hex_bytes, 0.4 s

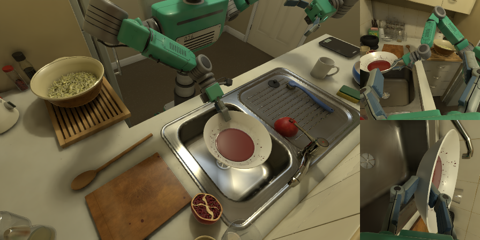R 181 529 440, 49 57 -66, 3 -77 -63, 6. L 403 262 672, -91 7 -40, -40 -39 83, 116. Base. Camera 808, 1 78 63, 100 -1 0

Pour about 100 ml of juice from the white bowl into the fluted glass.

6DFACF7C48047B583CFF4800800800800800800000800800800
